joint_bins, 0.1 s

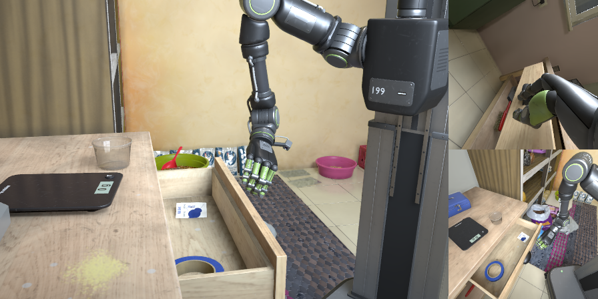R joints 129 31 -29 134 -68 63 -40, 344 -209 66, 45 -8 -89, 55 81 20, 20, tips 16 32 113, 25 67 113, 6 69 114, -11 69 112, -28 71 99. Torso joints 674. Camera 1150 438 473, -70 -66 -28, -69 73 0

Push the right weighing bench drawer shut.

120 132 135 122 137 129 118 64 128 128 128 128 128 128 128 128 128 128 128 128 128 128 128 128
